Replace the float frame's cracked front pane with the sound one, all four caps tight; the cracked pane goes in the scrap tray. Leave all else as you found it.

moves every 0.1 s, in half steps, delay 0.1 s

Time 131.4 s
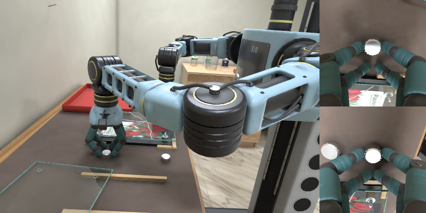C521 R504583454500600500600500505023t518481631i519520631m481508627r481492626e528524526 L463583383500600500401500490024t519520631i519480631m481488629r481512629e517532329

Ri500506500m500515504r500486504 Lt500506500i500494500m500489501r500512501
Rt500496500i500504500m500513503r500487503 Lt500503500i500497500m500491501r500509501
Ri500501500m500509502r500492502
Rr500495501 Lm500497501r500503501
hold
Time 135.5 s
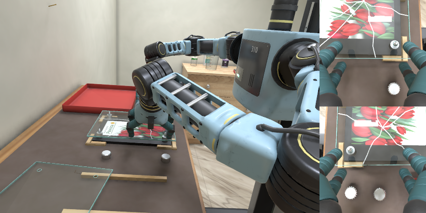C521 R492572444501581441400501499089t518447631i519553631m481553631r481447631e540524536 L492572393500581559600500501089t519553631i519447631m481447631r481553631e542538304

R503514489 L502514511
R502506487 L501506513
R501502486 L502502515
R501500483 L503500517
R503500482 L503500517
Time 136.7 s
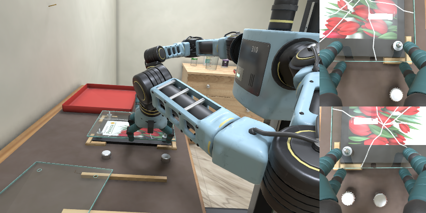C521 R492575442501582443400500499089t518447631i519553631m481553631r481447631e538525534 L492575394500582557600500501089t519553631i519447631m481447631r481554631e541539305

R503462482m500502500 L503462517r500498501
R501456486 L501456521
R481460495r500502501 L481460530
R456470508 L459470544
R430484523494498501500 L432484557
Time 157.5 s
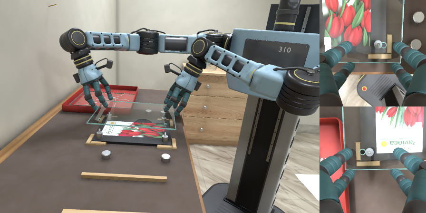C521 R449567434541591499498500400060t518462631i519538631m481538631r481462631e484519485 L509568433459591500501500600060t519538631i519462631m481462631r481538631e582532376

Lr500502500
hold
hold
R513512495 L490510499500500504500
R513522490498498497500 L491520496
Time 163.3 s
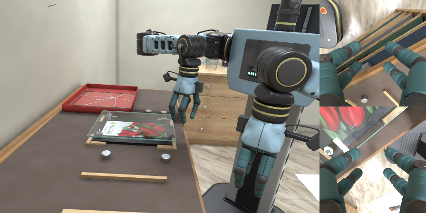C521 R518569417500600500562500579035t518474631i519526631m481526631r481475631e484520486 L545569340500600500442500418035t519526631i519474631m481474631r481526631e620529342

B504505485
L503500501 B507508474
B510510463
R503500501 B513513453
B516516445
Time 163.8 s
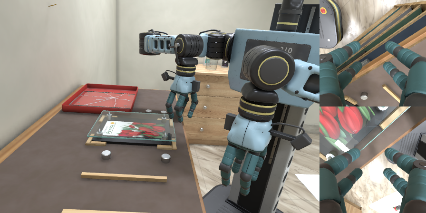C521 R516569420500600500567500574035t518474631i519526631m481526631r481475631e487520490 L537569341500600500436500423035t519526631i519474631m481474631r481526631e612529338

B518518437
B519519431
B521520426
B522521423
B523522420
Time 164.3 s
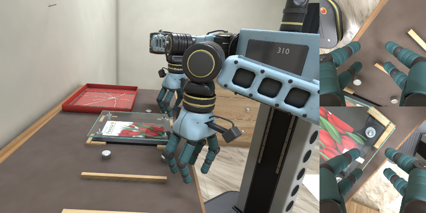C521 R510569430500600500583500556035t518474631i519526631m481526631r481475631e498520505 L511569348500600500420500440035t519526631i519474631m481474631r481526631e583529327

B523522420
B522521422
B521520425
B520519429
B518518435
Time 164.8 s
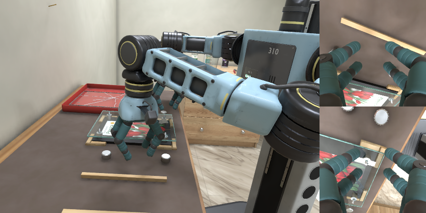C521 R505569443500600500596500529035t518474631i519526631m481526631r481475631e516520519 L483569365500600500406500466035t519526631i519474631m481474631r481526631e545529323

B516516442
B514514451
B511512460
B508509470
B505505481
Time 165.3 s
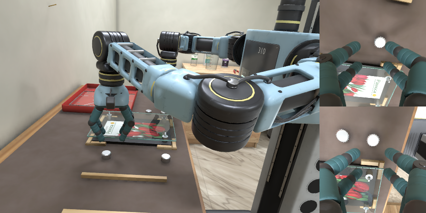C521 R504569453500600500600500509035t518474631i519526631m481526631r481475631e531520525 L467569381500600500401500486035t519526631i519474631m481474631r481526631e519529327

B502502492
hold
hold
hold
hold
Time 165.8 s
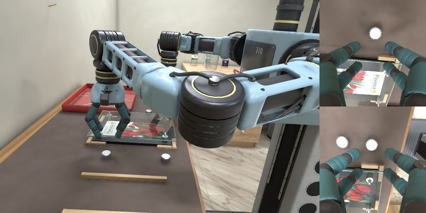C521 R505569455500600500600500506035t518474631i519526631m481526631r481475631e533520525 L464569384500600500401500490035t519526631i519474631m481474631r481526631e515529329

R500516496 L498516497
R500532493 L497532495r500499500
R499542491 L496544493
R499544491 L497548495
R499542494 L500544496
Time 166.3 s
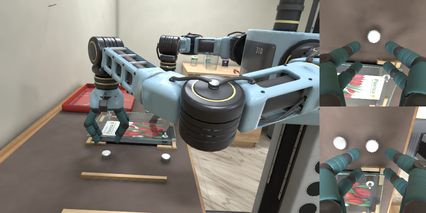C521 R504573454500600500600500506035t518474631i519526631m481526631r481475631e533522525 L464573383500600500401500490035t519526631i519474631m481474631r481526631e516530328

R501536497500500500500 L501538497
R502532499 L502532499
R503526501 L502526499
R502516499 L502516499
hold
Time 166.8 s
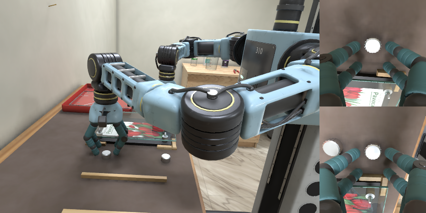C521 R504582453500600500600500506035t518474631i519526631m481526631r481475631e532525524 L463582383500600500401500490035t519526631i519474631m481474631r481525631e517534328

hold
R502500499
Rt500511500i500489500m500489500r500511500 Lt500489500i500511500m500511500r500489500
Rt500503500i500494499m500495499r500505499 Lt500496499i500506499m500505499r500495499
Rt500503500i500496500m500496500r500504500 Lt500496500i500504500m500504500r500496500
Rt500505500i500495500m500495500r500505500 Lt500495500i500505500m500505500r500495500
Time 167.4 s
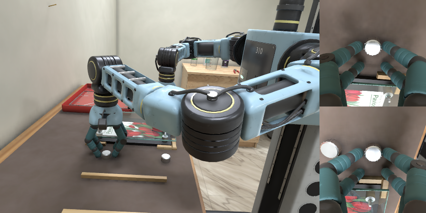C521 R504583453500600500600500506024t518480631i519520631m481520631r481480631e532526524 L463583383500600500401500490024t519520631i519480631m481480631r481520631e517534328

Rt500505500 Lt500495500
Rt500505500i500495500m500495500r500505500 Lt500497500i500502500
Rt500503498i500493497m500496498r500505498 Lt500496498i500507497m500504498r500495498
Rt500508496i500486494m500490495r500511495 Lt500491496i500514494m500510495r500489495
Rt500512495i500479491m500484492r500516492 Lt500487494i500521491m500517492r500483492
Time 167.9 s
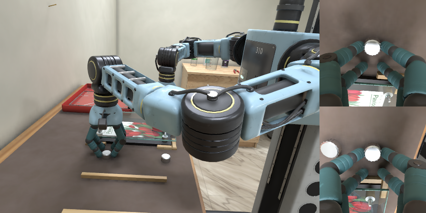C521 R504583453500600500600500506021t518482631i519519632m481515631r481485631e532526524 L463583383500600500401500490021t519518632i519481632m481485631r481515631e517534328

Ri500481492
Rt500513496i500481492m500490496r500509496 Lt500487496i500521492m500510496
Lt500488496
Ri500481492
hold
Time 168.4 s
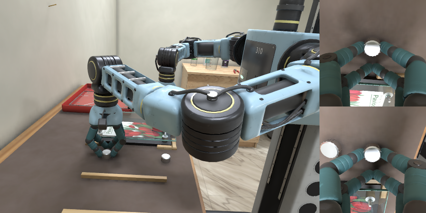C521 R504583453500600500600500506017t518483630i519517631m481506627r481494627e532526524 L463583383500600500401500490018t519516630i519482631m481494627r481506627e517534328

hold
R503478501 L502478499
R503456501 L502458499
R502436499 L502436499
R502430496500498500500 L501430502500496500500
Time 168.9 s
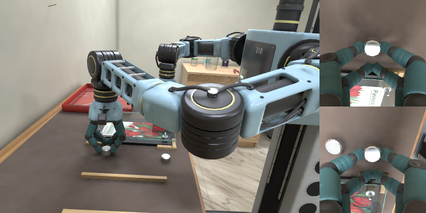C521 R504578453500600500600500506017t518483631i519517631m481506627r481494627e533525524 L463579383500600500401500490018t519516631i519483631m481494627r481506627e516533328

R503438489500486500500 L495436508500476500500
R506452483500470500500 L489450513500450500500
R507470473500456500500 L483470522500424500500
R508484467500446500500e475488478 L480484526500408500500
R508492463500442500500 L478492530500398500500
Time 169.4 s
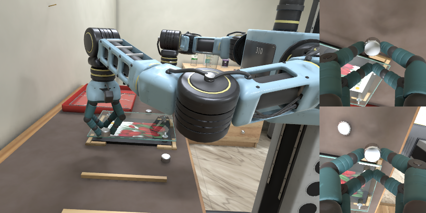C521 R505567450500600500597500525017t518483631i519517631m481506627r481494627e530521522 L461567385500600500409500458018t519516631i519483631m481494627r481506627e514528331

R508496463500440500500 L478494530500396500500
R510494462500440500500 L477494528501396502500
R511496463500440500500 L477494528501396502500
R511496463500440500500 L477496528501394502500
R511496463500440500500 L477496528500396500500
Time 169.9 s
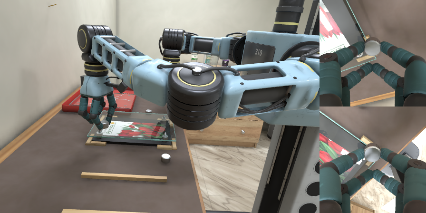C521 R506566442500600500575500566017t518483631i519517631m481506627r481494627e524520516 L455566392500600500467500405018t519516631i519483631m481494627r481506627e511528341

R509496464500444500500 L479496527500402500500
R508496467500448500500 L480494526500412500500
R508496474500460500500 L486496520499430503500
R506496483498472501500 L491496512499450503500
R504498491498484501500 L496498505501472502500
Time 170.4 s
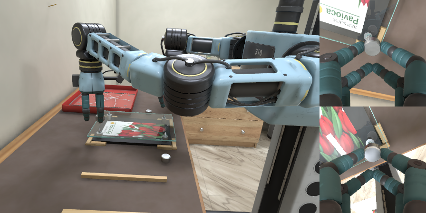C521 R508566435500600501544499590017t518483631i519517631m481506627r481494627e519520509 L450566398500600500534500406018t519516631i519483631m481494627r481506627e510526351

L499498503
hold
hold
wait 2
R502518499 L502518499500496500500
R502534499 L503534501
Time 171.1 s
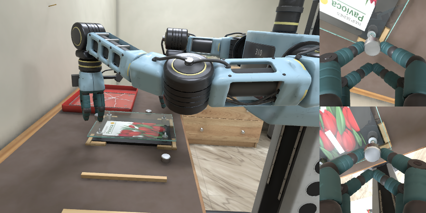C521 R508566434500600500540500592017t518483631i519517631m481506627r481494627e519520509 L450566398500600500542500409018t519516631i519483631m481494627r481506627e510525352

R502540499 L503542501500494500500
R502534499 L503534501
R502526499 L502526499
R503520501 L502518499
R502516499 L502514499
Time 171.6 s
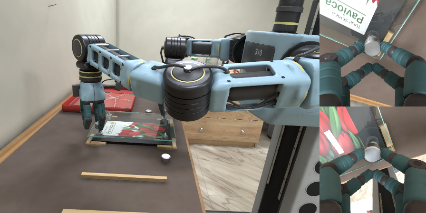C521 R508573434500600500540500592017t518483631i519517631m481506627r481494627e519524509 L450573398500600500545500410018t519516631i519483631m481494627r481506627e510529352

R502514499 L503514501
hold
R501504497500506500500 L502504499500508500500
R496504493500546500500 L500504504500548500500
R492504486499592498500 L498504513498592501500
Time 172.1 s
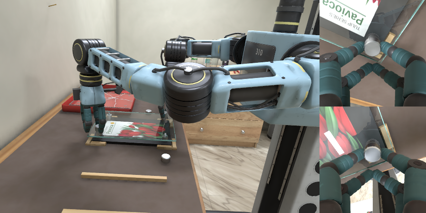C521 R508575434499600500541500591017t518483630i519517631m481506627r481494627e519525509 L450575399500600501543501410017t519516630i519483631m481494627r481506627e510530352

R486504485499624498500 L500504516498624501500
R482504485500636500500e491504485 L502504520498636501500
R479504489500640500500e493502488 L507504519500640500500
R480504493500640500500 L513504518500640500500
R478504499500640500500 L515504514500640500500
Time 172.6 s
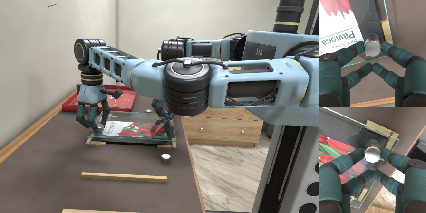C521 R505575431500600500596500529017t518483630i519517631m481506627r481494627e518525506 L449575402500600500460500408017t519516630i519483631m481494627r481506627e510527356

R479504503500640500500 L519504512500640500500
R480504510498640501500 L521502508500640500500
R482504513498640501500e507504512 L523504503501638502500
R486502515498640501500 L522504498501638502500
R490502518500640500500 L522504494500640500500
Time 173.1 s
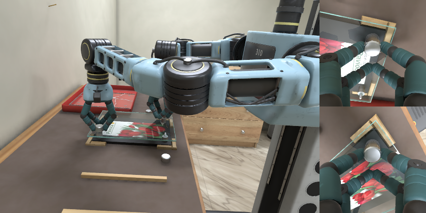C521 R500575432500600500571500430017t518483630i519517631m481506627r481494627e518527506 L453575405500600500400500491017t519516630i519483631m481494627r481506627e510527354

R495504519500640500500 L522504489500640500500
R499504522500640500500 L520502486500640500500
R505504520500640500500 L516502481502640499500
R510504520500638500500e514504520 L513504478499640498500
R513504518500638500500e513502518 L508504479499640498500
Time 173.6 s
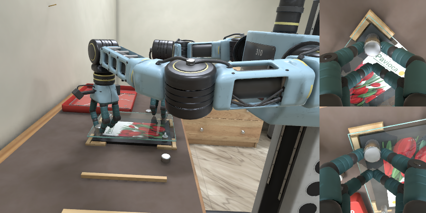C521 R499575437500600500473500404017t518483631i519516630m481506627r481494627e520529510 L457575403499600500444500583017t519516630i519483631m481494627r481506627e510526348

R518502515500640500500 L504502476500640500500
R521502511500640500500 L500502477502640499500
R523504507500640500500 L494502478501638497500
R524504502500640500500 L490502480499638498500
R524502497502640499500e501506497 L487504482500640500500
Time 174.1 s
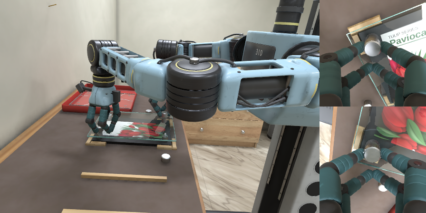C521 R502575440500600499403500477017t518483631i519516630m481506627r481494627e523530513 L458575399500600500545500589017t519516630i519483631m481494627r481506627e510525343

R523502491502640499500 L485504486500640500500
R521502488502640499500 L482502490500640500500i500521491
R519504484500640500500 L481502495500640500500
R515504482500632500500 L481502500500632500500
R510502485500592500500 L488502500500592500500
